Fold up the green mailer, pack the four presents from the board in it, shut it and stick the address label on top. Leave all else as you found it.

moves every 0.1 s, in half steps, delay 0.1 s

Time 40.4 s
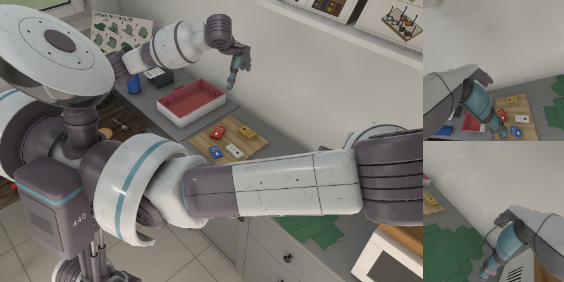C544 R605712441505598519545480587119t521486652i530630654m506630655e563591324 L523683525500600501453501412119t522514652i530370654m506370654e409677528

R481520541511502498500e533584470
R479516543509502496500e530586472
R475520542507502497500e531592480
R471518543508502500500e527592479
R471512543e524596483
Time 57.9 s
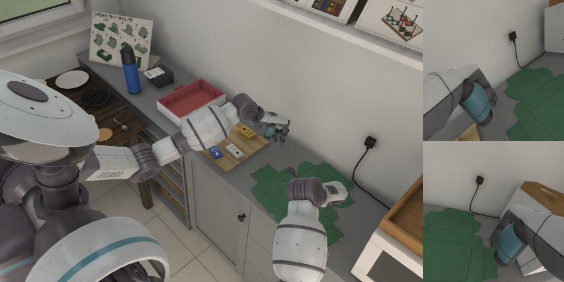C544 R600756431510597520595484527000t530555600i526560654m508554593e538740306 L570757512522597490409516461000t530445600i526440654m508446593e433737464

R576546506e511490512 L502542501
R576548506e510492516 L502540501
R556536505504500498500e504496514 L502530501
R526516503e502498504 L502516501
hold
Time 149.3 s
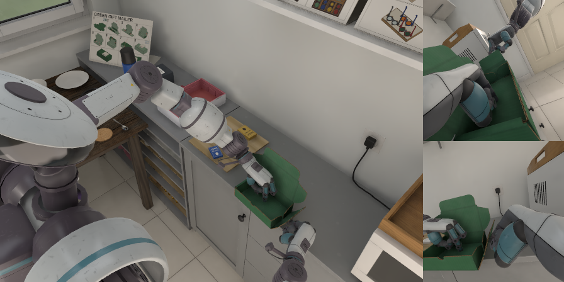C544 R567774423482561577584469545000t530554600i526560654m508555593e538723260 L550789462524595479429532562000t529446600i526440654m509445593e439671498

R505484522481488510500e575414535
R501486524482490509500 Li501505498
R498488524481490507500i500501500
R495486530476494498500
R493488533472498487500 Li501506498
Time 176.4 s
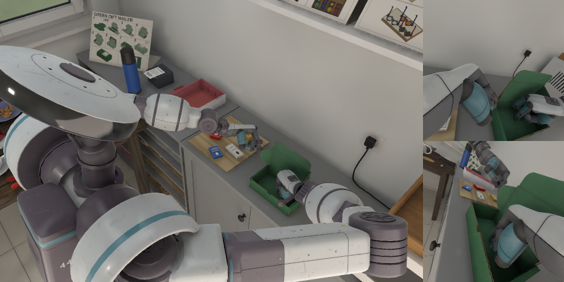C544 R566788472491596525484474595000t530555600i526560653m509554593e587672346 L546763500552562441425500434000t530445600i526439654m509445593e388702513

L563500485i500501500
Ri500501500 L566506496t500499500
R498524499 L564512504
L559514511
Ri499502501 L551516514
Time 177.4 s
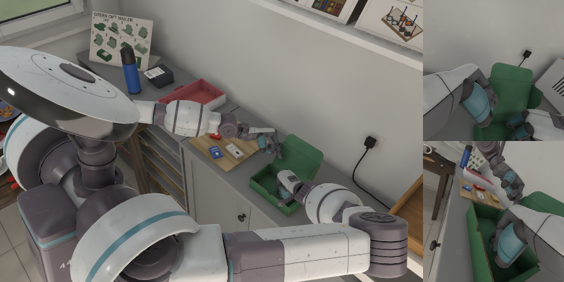C544 R566788471492596525484474595000t530555600i526560654m509554593e587672346 L567765498553561441426500433000t529446600i526442653m509445593e407710511

L424484485503500503500
L415490480505500504500
L412498489509498508500
L417500503514496509500i500501500
L447500507
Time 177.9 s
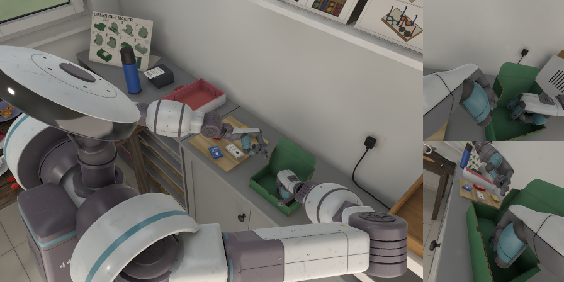C544 R566788472492596525484474595000t530554600i526559653m509554593e587672346 L548761494552566445427501432000t529445600i526439654m509445593e387709510

L481502505503500503500
Li500501500
hold
hold
hold
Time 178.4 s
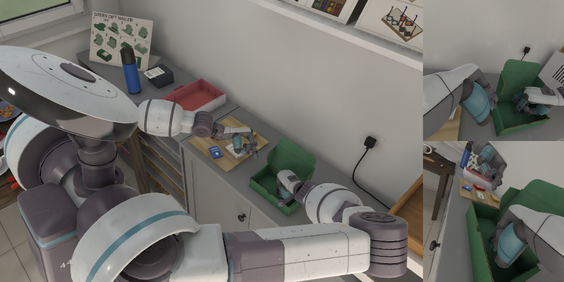C544 R566788472491596525484474595000t530554600i526559654m509554593e587672346 L541761495551569449427503431000t529445600i526440654m509445593e380708509

L500504503
L500506500
L500506500
L502504501
hold
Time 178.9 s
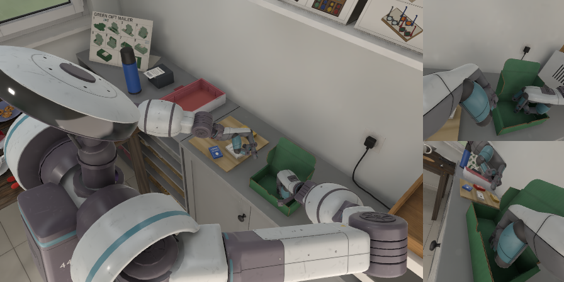C544 R566788472492596525484474595000t530554600i526559654m509554593e587672346 L540762495551569449427503431000t529445600i526440654m509445593e380708509

hold
R498492496 L495498506510508506500e506472515
R498460493 L488494511521518510500
R498434493500504500500 L487484512527522512500
R494432482502510501500 L482488509525522513500
R487448468503516503500 L481492505525522513500
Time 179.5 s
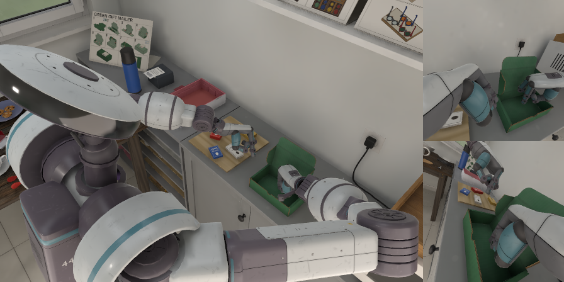C544 R566779470492597525486474596000t530554600i526560654m509554593e588665343 L538760498540580455419507441000t529445600i526440654m509445593e381701513

R487454460505522504500 L482492506525522513500
R487462453503526505500 L484492507525522513500
R490466450505528504500 L485492508525522513500
R492468444505530504500 L484492507525522513500
R494472435505532504500 L482494506524522515500
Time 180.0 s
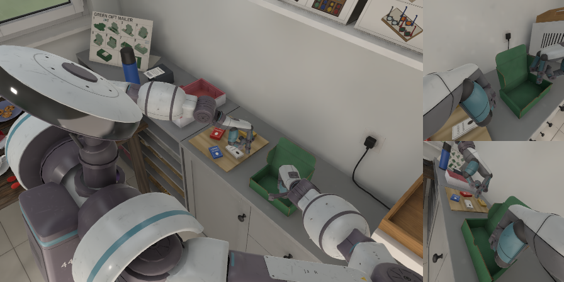C544 R563766459495596529508471595000t530554600i526560654m509554593e588677317 L532758500522593470408509461000t529445600i526440654m509445593e383691517

R502474426505532504500 L484492507525522513500
R509480418503532503500 L485492506525522513500
R511482415503532503500e472512409 L483494504525520513500
R512482414502532504500e474500416 L482494506527520515500
R511482412502532504500e473494420 L482496506527522515500e514476509
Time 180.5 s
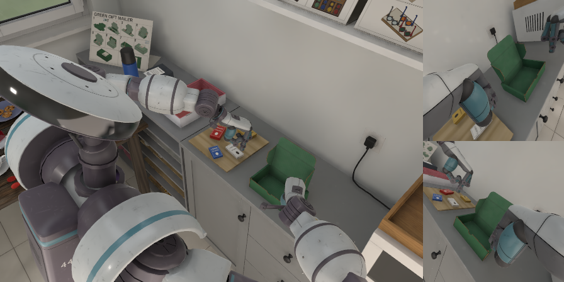C544 R565759438502594533537469588000t530554600i526560654m509554593e581686290 L527756503507599490402505481000t529445600i526440654m509445593e385686519

R511484412500532503500 L482494506524522515500
R512480414500532503500 L484490507525522513500
R512484421499530504500 L483496504524520512500
R506492450499518502500 L490500502514512509500
L496500502505504504500
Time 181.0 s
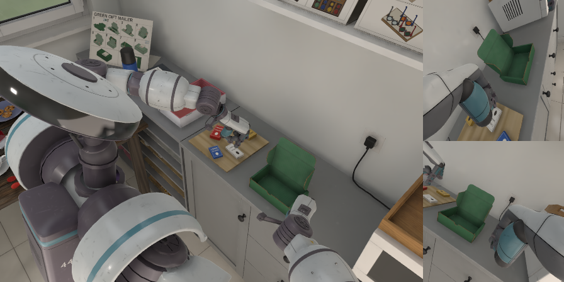C544 R569753416508594532561470573000t530554600i526560654m509554593e573683270 L522754505496599513400496501000t529445600i526440654m509445593e387681521

hold
hold
hold
hold
L500500497
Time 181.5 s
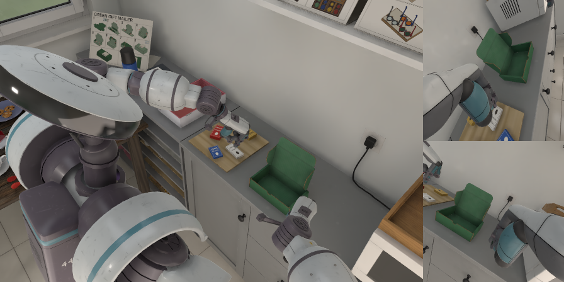C544 R569753416508594532561470573000t530554600i526560654m509554593e573683268 L522754506495599513400495501000t529445600i526440654m509445593e387680521

L500500494
hold
hold
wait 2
Lt500499505i499493502m500500503
Lt498506529i498477505m499497521
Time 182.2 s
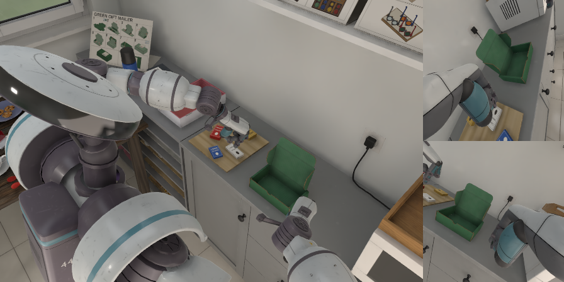C544 R569754416508594532561470573000t530554600i526560654m509554593e573683268 L522754505495599513400495501000t529445600i526440654m509445593e387680521

Lt495531550i501449504m497473549
Lt493561545i504447500m497447554
Lt494561523i505456495m498436538
Lt498536504i504476495m500455513
Lt499514498i502489497m501474502
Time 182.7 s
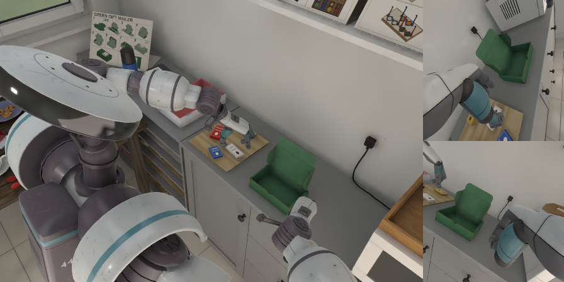C544 R569754416508594532561470573000t530554600i526560654m509554593e573683268 L522754505495599513400495501088t522498654i528381657m505397653e387680521

Lt500506498m500487499
hold
hold
Lt500501500
L495502512500502500500t500491502i500503501m500503500
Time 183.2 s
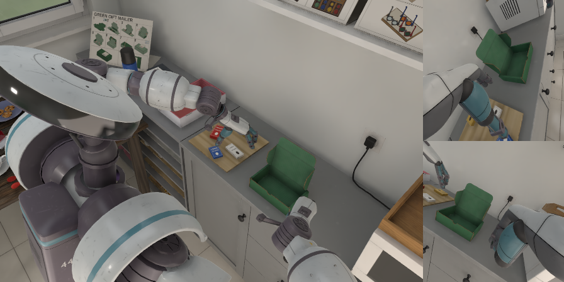C544 R569754416508594532561470573000t530554600i526560654m509554593e573683268 L522754505495599513400495501119t521514652i530371654m505370654e387680521

L487508534500508500500t500487502i500507501m500507500
R500500500500502500500 L482512550501510498500t500485501i500510501m500510500
R500500500 L478512557503512500500t500489500i500510500m500511500
L478512557502512501500t500490499i500509499m500511500
L478512557500512500500t500490500i500510500m500511500
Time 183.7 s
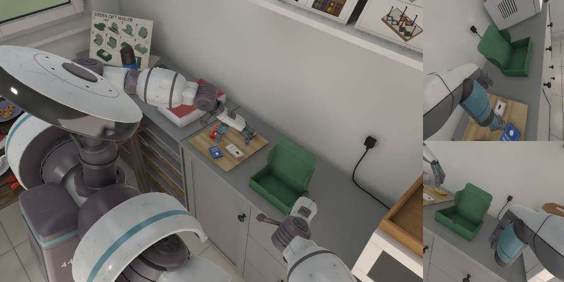C544 R569754416508594532562470573000t530554600i526560654m509554593e573683268 L518756514496599515400495508097t522498653i530382655m506380654e383679521

L478514557501512498500t500494500i500510500m500511500e483488499
L478514557501512498500t500495500i500506500m500505500
L479512556503512500500i500504500m500505500
L478514554503510500500t500499500i500501500m500501500
L479512556503510500500t500491500i500506500m500504500
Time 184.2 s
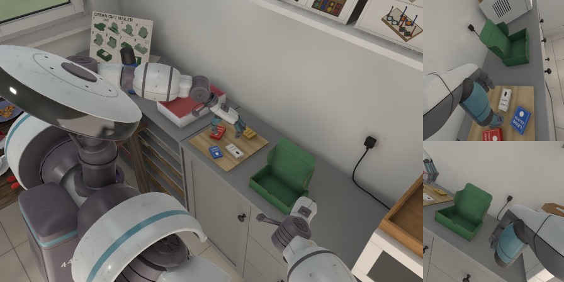C544 R569754416508594532562470573000t530554600i526560654m509554593e573683268 L513759529498599516402495520074t522488653i530394655m506393654e379677520

L478512557500512500500t499500500i500502500m500502500
L476516566502514501500t500496500i500503500m500502500
L472524583503516500500t500504500i500499500m500501500
L475532592503518500500e516512500
L482542587503516500500e530518502
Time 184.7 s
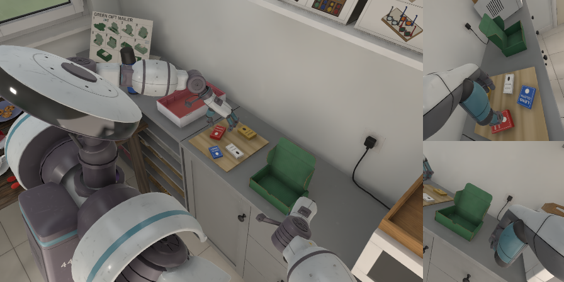C544 R569754416508594532562470573000t530554600i526560654m509554593e573683268 L506763547501598517405495532067t522484653i530398655m506396654e378678520

L494536566503512500500
L498522530
hold
L498498499
hold
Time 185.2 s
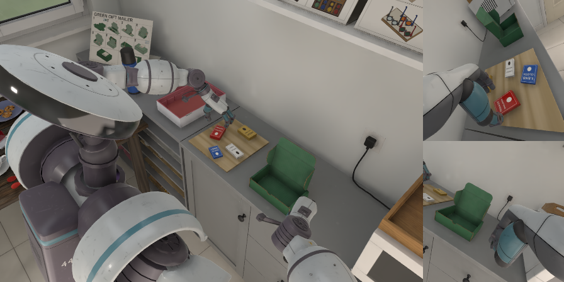C544 R569754416508595532562470573000t530554600i526560654m509554593e573683268 L505770560503598518409495540070t521487653i530397655m506396654e383682520

L497516500500500500500
L496548499
L496568499
L498562499
L500542500
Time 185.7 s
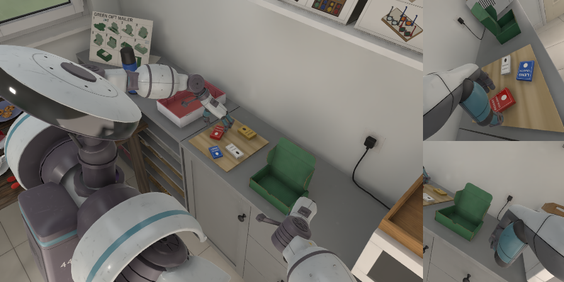C544 R569754416508595532562470573000t530554600i526560654m509554593e573683268 L503779560502598518409495540070t521487653i530397655m506396654e385686519

L501520498
hold
L500498500
hold
hold
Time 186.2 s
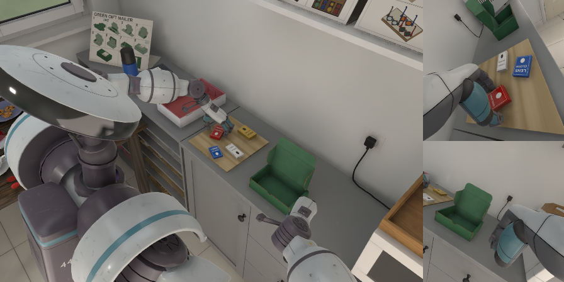C544 R569754416508594532562470573000t530554600i526560654m509554593e573683268 L504784560503598518409495540070t521487653i530397655m506396654e386689518

hold
L500500503
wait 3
Lt500497500i500503500m500503500
Lt500493500i500507500m500507500
Lt500490500i500510500m500510500
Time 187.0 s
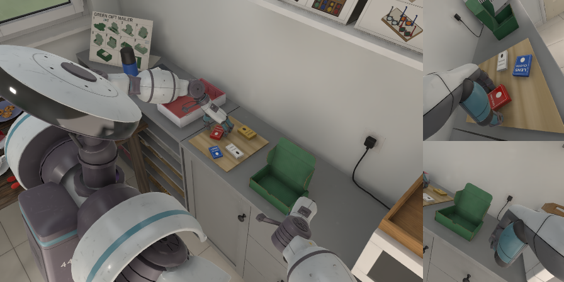C544 R569754416508594532562470573000t530554600i526560654m509554593e573683268 L504784560503598518409495540067t522486653i530398655m506398654e386689518

Lt500489500i500511500m500511500
Lt500490500i500511500m500511500
Lt500496500i500501500m500505500
Lt500497499i500502499m500500499
Lt500490498i500506498m500501498
Lt501484497i500511498m500504498
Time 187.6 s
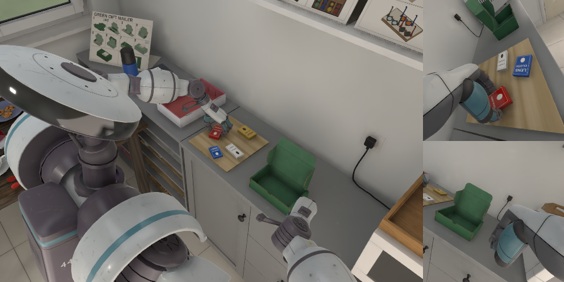C544 R569754416508594532562470573000t530554600i526560654m509554593e573683268 L504784560503598518409495540049t522477653i530408655m506408655e386689518

hold
Lt501484497i500511498m500507499
hold
Li500511498
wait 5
L500482500e496486505
L501446498500502500500e488468508
L502422486500504500500
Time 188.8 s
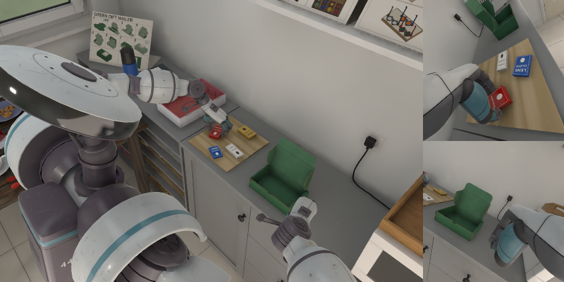C544 R569754416508595532562470573000t530554600i526560654m509554593e573683268 L504783560503598518409495541047t522476653i530409654m505409654e386688519

L500430453500508500500
L500454432500512500500
L501470430500512500500
L503482434500512500500
L503490437500512500500
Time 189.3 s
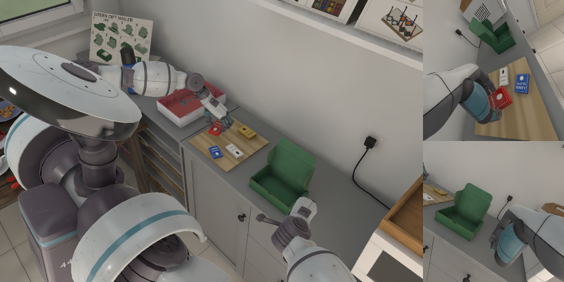C544 R569754415508594532562470573000t530554600i526560654m509554593e573683268 L504768548504598519412495547047t522476653i530409654m505409654e379680519

L503490437497510500500
L506488437497510500500e496490502
L509488437500510500500
L510490438500510500500
L515492442498510499500
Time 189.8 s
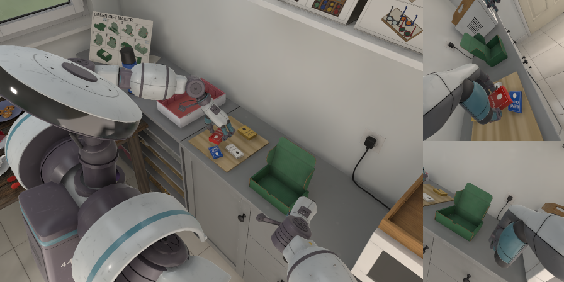C544 R569754416508594532562470573000t530554600i526560654m509554593e573683268 L505765532506598519417495556047t522476653i530409654m505409654e376679519

L524494444498508499500
L529496446500508500500
L532498446499508502500
L535498446499506502500e533504504
L538498446498506499500e536504504
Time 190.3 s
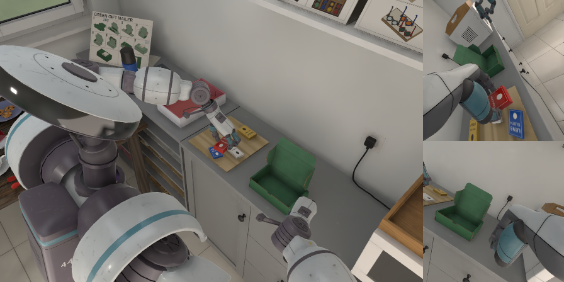C544 R569754416508594532562470573000t530554600i526560654m509554593e573683268 L511763517508598518422495562047t522476653i530409654m505409654e380680520

L540498450500506500500
L538504448500506500500
L543500450
L541500448498504499500
L541500448500506500500
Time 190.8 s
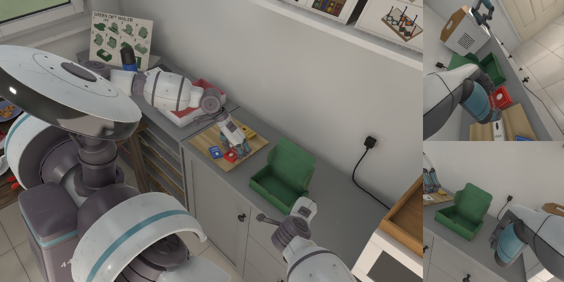C544 R569754416508595532562470573000t530554600i526560654m509554593e573683268 L522763503509598518425495565047t522476653i530409654m505409654e391683520

L540500450500506500500e546506502
L540500450500506500500
L540500450500506500500
L540500450500506500500
L540500450
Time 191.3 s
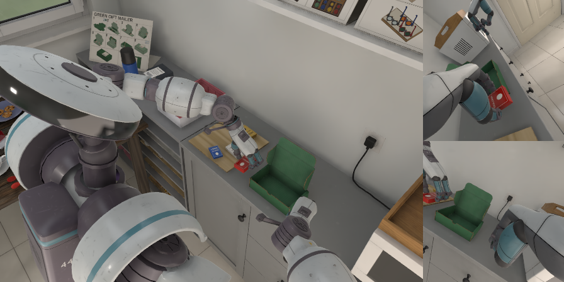C544 R569754416508594532562470573000t530554600i526560654m509554593e573683268 L533764489509598517428495569047t522476653i530409654m505409654e403686520

L550504453500504497500
L572510458498506499500e577514489
L582518467500506500500e589514484
L578530482
L556546495501502498500
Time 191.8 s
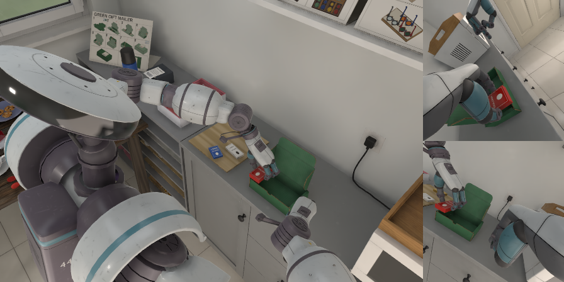C544 R569754416509594532562470573000t530554600i526560654m509554593e573683268 L549766478510598516432495573047t522476653i530409654m505409654e421690518

L529560503
L508564506
L500562506
L500548503e506518492
L500524500
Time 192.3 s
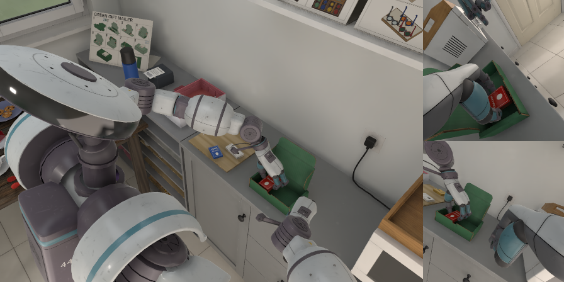C544 R569754416508594532562470573000t530554600i526560654m509554593e573683268 L557781477511598517432495573047t522476653i530409654m505409654e429698513

hold
hold
hold
hold
hold
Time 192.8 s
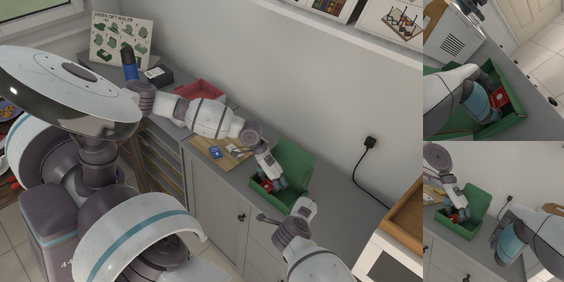C544 R569754416508594532562470573000t530554600i526560654m509554593e573683268 L557784477511598517432495573047t522476653i530409654m505409654e430699513

L500504500
L500506500
L500508500
L500508500
L500508500
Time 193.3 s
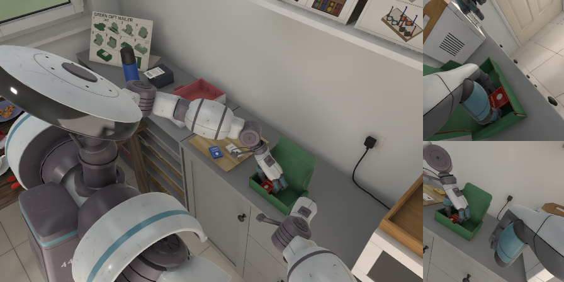C544 R569754416508594532562470573000t530554600i526560654m509554593e573683268 L557785477511598517432495573047t522476653i530409654m505409654e430699512

L500508500
L500508500
L500500500
hold
hold
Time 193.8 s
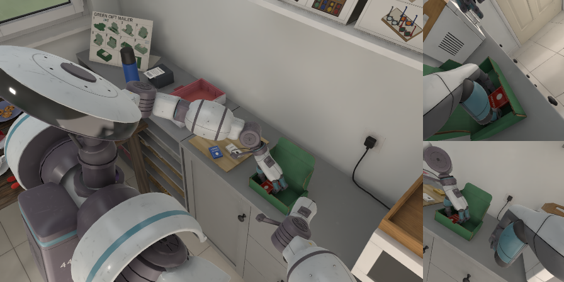C544 R569754415508594532562470573000t530554600i526560654m509554593e573683268 L557786477511598517432495573047t521476653i530409654m505409654e430700512

hold
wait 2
Lt501489499i500507499m501504499
L500500500499500502500t500498500i500502500m500501500
Lt500501500i500499500m500499500
L500496500
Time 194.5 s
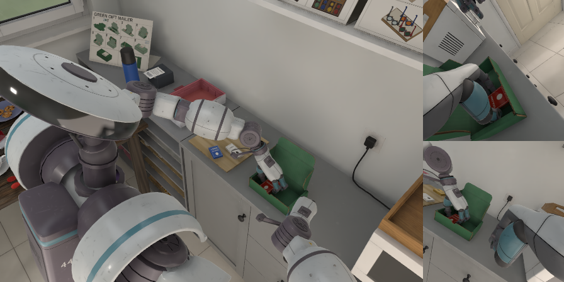C544 R569754416508594532562470573000t530554600i526560654m509554593e573683268 L557786477511598517432495573048t521477653i530409654m506409654e430700512

L500478500t500501500i500499500m500499500
L499454502i500499500m500499500
L497440500t500503500i500496500m500496500
L488440498m500496500
L477438493t500502500e475466518
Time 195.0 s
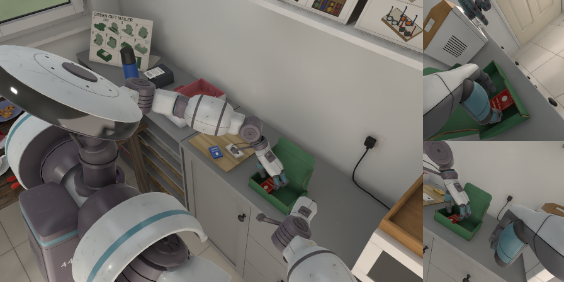C544 R569753416508594532562470573000t530554600i526560654m509554593e573683268 L557777478511598517432495573052t521479653i530407654m506406655e429696514

L467440493e468464520
L474460497i500499500
hold
hold
hold
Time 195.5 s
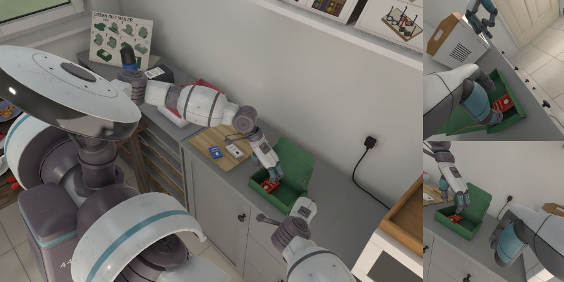C544 R569754416508594532562470573000t530554600i526560654m509554593e573683268 L550766476511598517432495573057t521481653i530404654m506403655e423690517

hold
hold
L468494504491502489500t500503500i500497500m500496500
L439490514480502480500t500506500i500494500m500494500
L421492535481490482500
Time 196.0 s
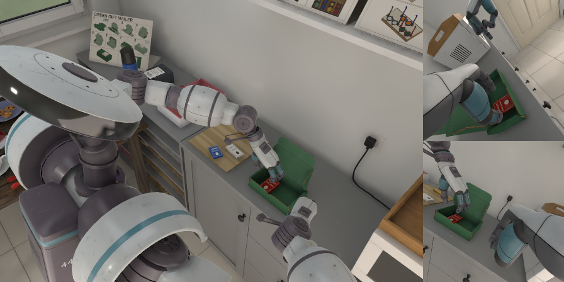C544 R569754415508594532562470573000t530554600i526560654m509554593e573683268 L549765476513598514433498574058t521481653i530403654m506402655e420691518

L422492552488478490500
L425494567494470495500e397476505
L433496574496466499500e408470504
L452496575497464500500
L474500575496464502500
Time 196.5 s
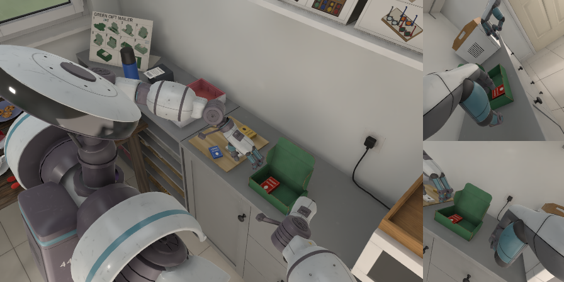C544 R569753416508594532562470573000t530554600i526560654m509554593e573683268 L530763490521598508420512558069t521487653i530398654m506398655e391688519

L497500576496464502500
L511502574497462500500
L519504574497462500500
L522500573496464499500
L522500573496464499500
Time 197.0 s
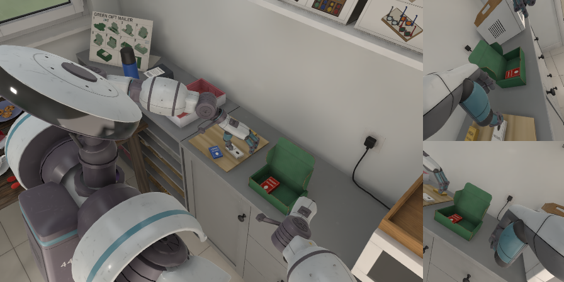C544 R569754416508594532562470573000t530554600i526560654m509554593e573683268 L529763510516598510405513527069t521487653i530398654m506398655e386687519

L521502575497464500500
L521504575497462500500e521508500
L522504573497462500500
L523500575497464500500
L522504573497464500500
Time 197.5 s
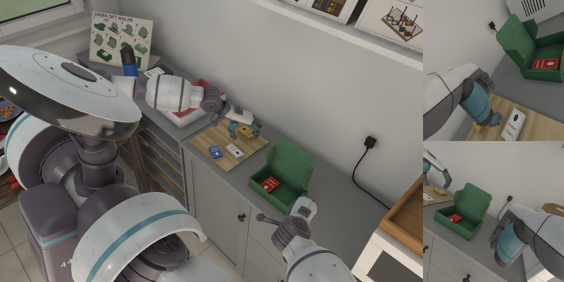C544 R569753416509594532562470573000t530554600i526560654m509554593e573683268 L534764530513599510401513493069t521487653i530398654m506398655e390689519

L520504572497464500500
L518506572497462500500
L517510569496462499500
L511518567496462499500
L505528562497462497500
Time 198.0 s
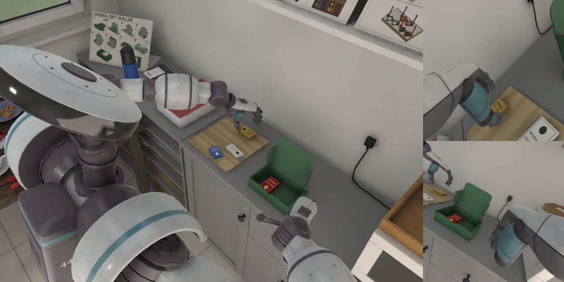C544 R569754416508594532562470573000t530554600i526560654m509554593e573683268 L539765550509599509409512459069t521487653i530398654m506398655e399694517

L500532552498466499500
L500522531500478497500
L501506511501492498500
L500502500
hold
